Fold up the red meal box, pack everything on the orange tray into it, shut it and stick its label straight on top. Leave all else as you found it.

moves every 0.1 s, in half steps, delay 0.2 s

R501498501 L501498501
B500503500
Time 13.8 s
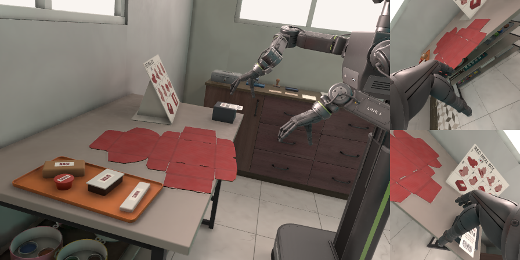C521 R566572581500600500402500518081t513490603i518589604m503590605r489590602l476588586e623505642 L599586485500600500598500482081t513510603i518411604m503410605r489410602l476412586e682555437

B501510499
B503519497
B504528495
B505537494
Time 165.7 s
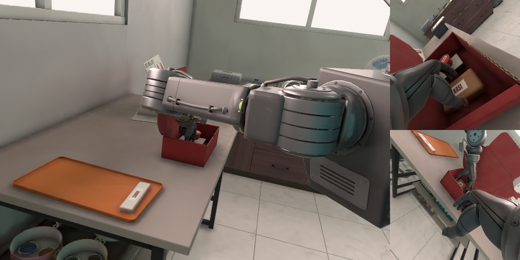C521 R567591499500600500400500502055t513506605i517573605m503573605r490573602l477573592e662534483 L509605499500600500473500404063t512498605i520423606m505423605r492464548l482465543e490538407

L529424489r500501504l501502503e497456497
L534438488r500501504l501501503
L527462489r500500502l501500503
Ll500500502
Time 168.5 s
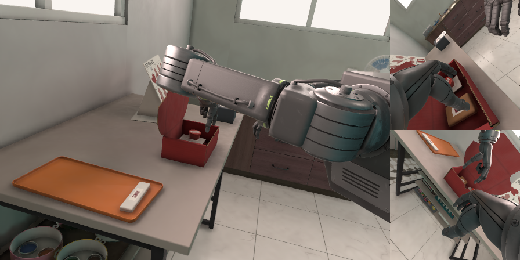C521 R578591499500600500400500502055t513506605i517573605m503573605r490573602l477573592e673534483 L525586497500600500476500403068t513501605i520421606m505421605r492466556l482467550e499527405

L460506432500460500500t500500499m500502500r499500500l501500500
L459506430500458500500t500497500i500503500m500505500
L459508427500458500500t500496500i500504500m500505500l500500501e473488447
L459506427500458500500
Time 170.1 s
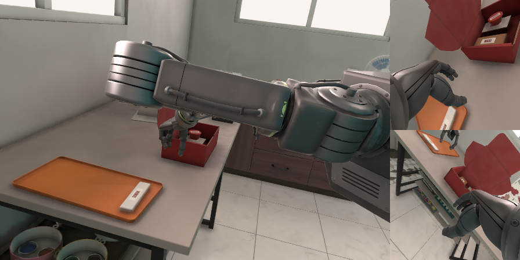C521 R578591499500600500400500502055t513506605i517573605m503573605r490573602l477573592e673534483 L496591450500600501568500427048t513491605i520430605m505430605r492466556l483467550e483524366

L459506427500456500500
L457506429499456501500
L459508430499458501500
L459508430499458501500
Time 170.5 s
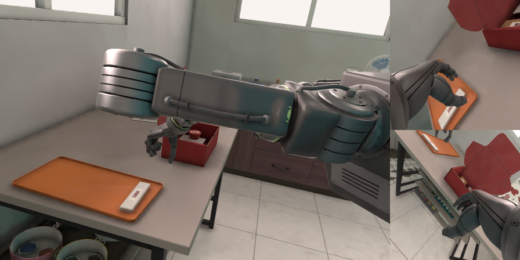C521 R578591499500600500400500502055t513506605i517573605m503573605r490573602l477573592e673534483 L488592437500600501585500447048t513491605i520430605m505430605r492466556l483467550e482526357

L462512433499460501500e502506460
L466518440499464499500e504498473
L475528454499472499500e501496484
L482532469500480500500
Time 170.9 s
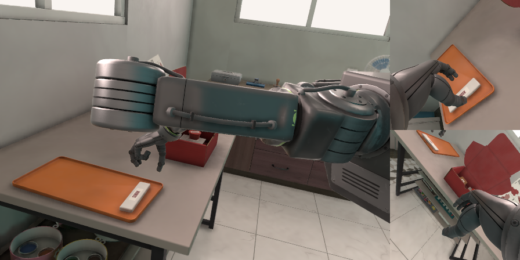C521 R578591499500600500400500502055t513506605i517573605m503573605r490573602l477573592e673534483 L481594426500600501595500470048t513491605i520430605m505430605r492466556l483467550e482529349

L491524483
hold
hold
hold
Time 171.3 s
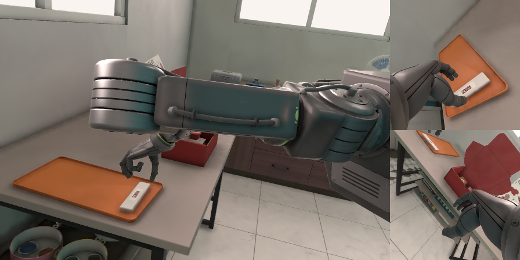C521 R578591499500600500400500502055t513506605i517573605m503573605r490573602l477573592e673534483 L478599421500600500598500481049t513491605i520430605m505430605r492466556l483467550e482529346

hold
hold
hold
L503498500
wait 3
L500514500t500503500i500497500m500497500
L497532500500502500500
L494548500500504500500t500503500
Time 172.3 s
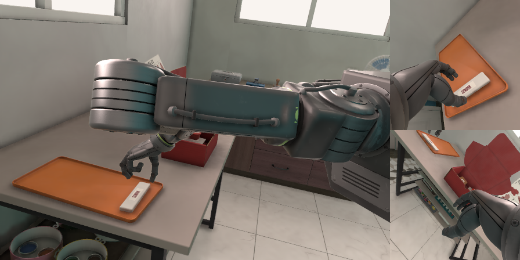C521 R578591499500600500400500502055t513506605i517573605m503573605r490573602l477573592e673534483 L478599421500600500598500481049t513491605i520430605m505430605r492466556l483467550e482529347

L493556499500506500500
L493556499500506500500
L494548500
L497530500
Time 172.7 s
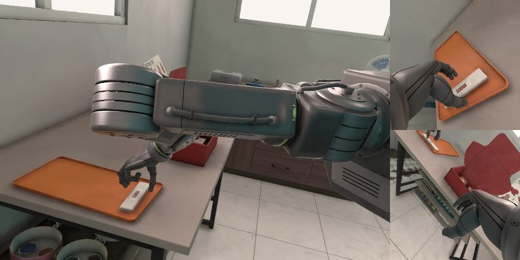C521 R578591499500600500400500502055t513506605i517573605m503573605r490573602l477573592e673534483 L477608421500600500598500478054t512494605i520427605m505427605r492466556l483467550e482531349

L500514497500502500500
hold
hold
hold
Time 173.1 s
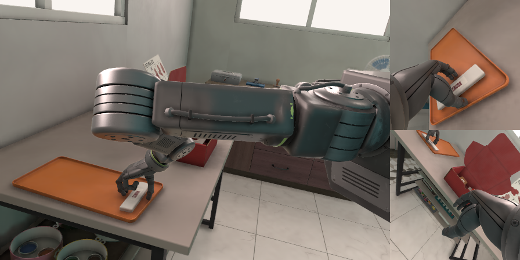C521 R578591499500600500400500502055t513506605i517573605m503573605r490573602l477573592e673534483 L476613421500600500597500477054t513494605i520427605m505427605r492466556l483467550e482533350

hold
Lt500495500i500506500m500506500
Lt500489500i500511500m500511500
Lt500489500i500512500m500512500
Lt500489500i500512500m500512500
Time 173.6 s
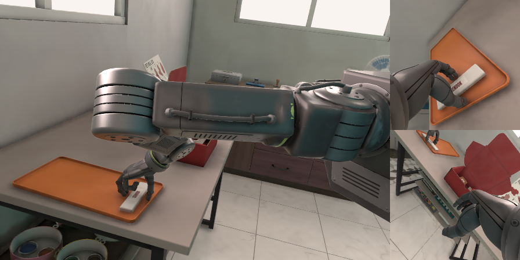C521 R578591499500600500400500502055t513506605i517573605m503573605r490573602l477573592e673534483 L476613421500600500597500477049t513492605i520431605m505430605r492466556l483467550e482533350

Lt500490500i500505500m500505500
Lt500500499i500501500m500501500
Lt501495499i499502499m500502499r500500499l500500499
Lt501491497i499505498m500505498r500500497l500500498
Lt501488497i499506498
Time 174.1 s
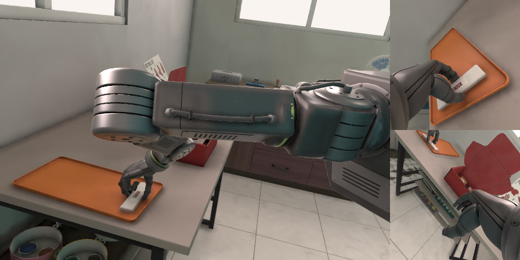C521 R578591499500600500400500502055t513506605i517573605m503573605r490573602l477573592e673534483 L476613421500600500597500477031t512484605i520440606m505440606r492466556l483467550e482533350

Li500506499l501500498
L503488500t501488498i500507499m499506498r500500498l501500498
L500472500r500500498
L503448503r500500498l500500498
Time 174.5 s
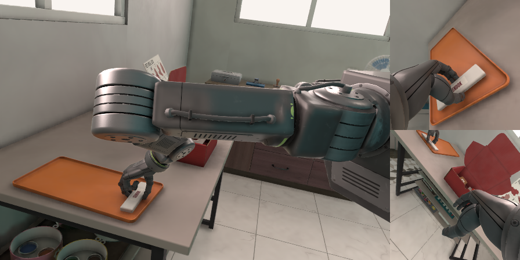C521 R578591499500600500400500502055t513506605i517573605m503573605r490573602l477573592e673534483 L476613421500600500597500477030t513483604i520441605m506441605r492466553l483467548e482533350

L509428508500502500500e503476489
L519418524500508500500r500500498l500500498e500470500
L532418542500514500500
L547426561500520500500
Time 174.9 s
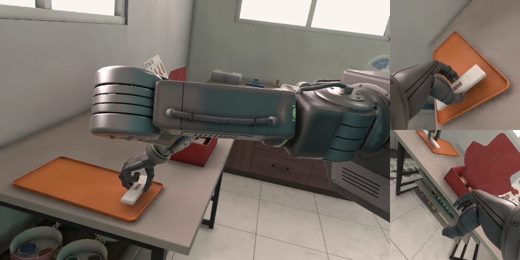C521 R578591499500600500400500502055t513506605i517573605m503573605r490573602l477573592e673534483 L476606421500600500597500476029t513483604i520441605m505441605r492467551l483467546e482531348

L561438580500526500500r500499498l500499499
L567448594500530500500e504466589
L568458603501532501500e510464600
L564468607501534501500
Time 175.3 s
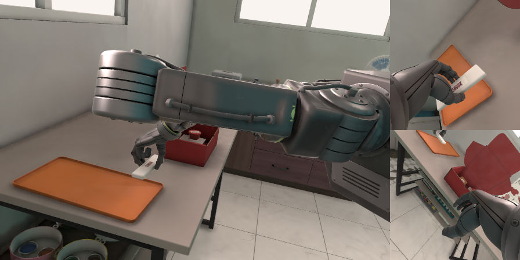C521 R578591499500600500400500502055t513506605i517573605m503573605r490573602l477573592e673534483 L483593431500600500594500466029t513483604i520441605m505441605r492466549l482467544e482526354

L555478613500534500500
L550490619500534500500t500488498r499499499l500499499
L544498622501532499500
L541502625503532500500
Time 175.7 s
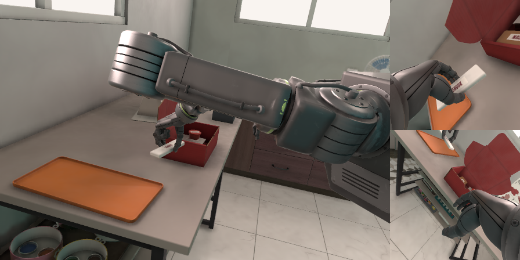C521 R578591499500600500400500502055t513506605i517573605m503573605r490573602l477573592e673534483 L494587450500600500586500448029t513483604i520441605m505441605r492466548l482466544e484520371

L540504626503532500500e541508599
L539504628503532500500e548506598
L537506626503532500500
L536510619503532500500
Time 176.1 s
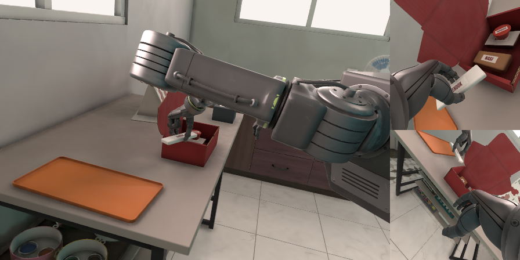C521 R578591499500600500400500502055t513506605i517573605m503573605r490573602l477573592e673534483 L501587472500600499574499433029t512483604i520441605m505441605r491465547l482465543e489521389

L534516609503530500500
L526530588503524500500
L517546563503516500500
L509558537503510500500
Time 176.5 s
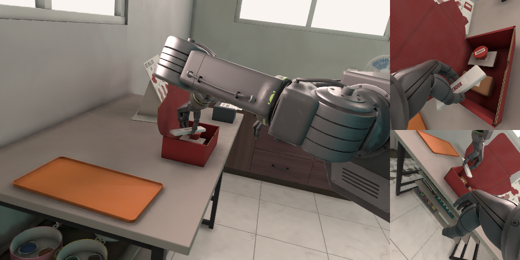C521 R578591499500600500400500502055t513506605i517573605m503573605r490573602l477573592e673534483 L508589493500600499560499420029t512483604i520441605m505441605r491465547l482465543e499524404

L503564517
L499558504e513534512
L499544499501500501500e512522511
L498528496
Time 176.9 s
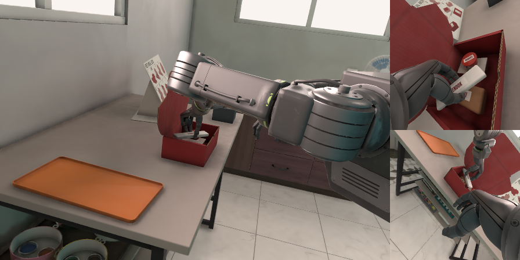C521 R578591499500600500400500502055t513506605i517573605m503573605r490573602l477573592e673534483 L511598502501600499553499415029t512483604i520441605m505441605r491465547l482465543e504531411

hold
Lt502488498i499506499m500505499r500499500
hold
hold
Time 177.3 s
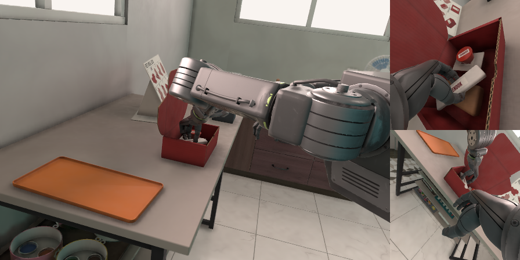C521 R578591499500600500400500502055t513506605i517573605m503573605r490573602l477573592e673534483 L510604502500600500553500415029t512483604i520441605m505441605r491465547l482465543e506534413

hold
hold
L498498496
hold
hold
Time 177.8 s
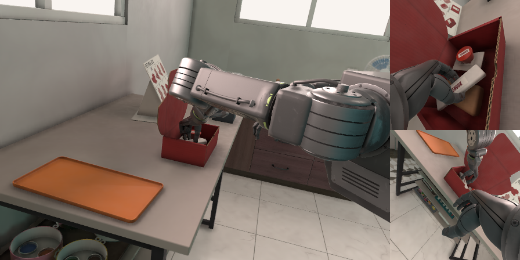C521 R578591499500600500400500502055t513506605i517573605m503573605r490573602l477573592e673534483 L510604502500600500553500415029t513483604i520441605m505441605r491464547l482465543e506534413

hold
R511498483 Lt501491499i499505499m500504499
R525498468 L500496497t500497500i500502500m500501500
R537498452 L500494497t500501500i500499500m500499500
R541498445 L501490496t500501500i500499500m500499500
R541498445 L501474496t500501500i500498500m500498500
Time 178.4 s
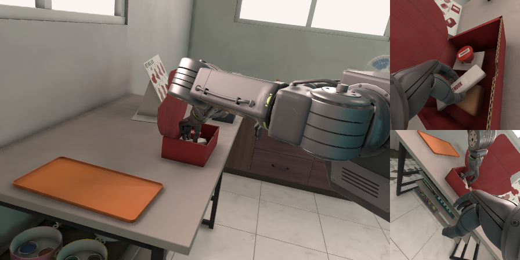C521 R580591497500600500400500502055t513506605i517573605m503573605r490573602l477573592e675534482 L510604502500600500553500415030t513484605i520441606m505441605r491464547l482465543e505534412

R536500451 L497456494t500502500i500497500m500497500
R523500467 L490442485500496500500t500505500i500493500m500494500r500501501l500500501
L482438469500494500500t500506500i500492500m500493500r500501504l501502502
L469446448500488500500t500504500r500501503l500502504
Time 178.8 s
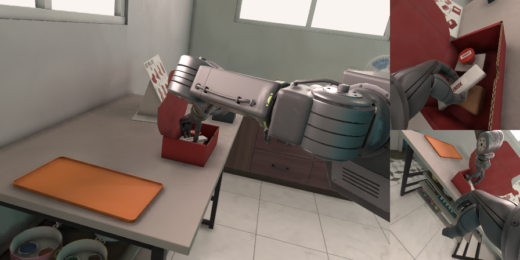C521 R587591488499600500400499502055t513506605i517573605m503573605r490573602l477573592e683534479 L510600502500600500553500415035t513485605i520438606m505438606r491464547l482465543e505532412

R500498497 L454460429500484500500r500501506l500501503e456468445
L443472412500480500500e452470432
L437478404500478500500l501500501e450476422
L434484398499476499500r500500502l501500501e453484419
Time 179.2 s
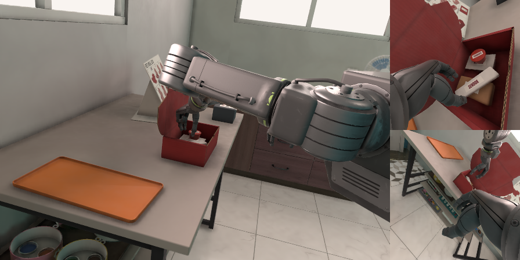C521 R588591486500600500400500502055t513506605i517573605m503573605r490573602l477573592e684534478 L505591495500600500559500419047t512491605i520431606m505432606r492466551l482467546e499526405

L434486398499476499500l500500501e457486415
L434486398499476499500l500500501e461492413
L435486400499476499500m500499500l500500501e467492413
L441488411499478501500l500500501
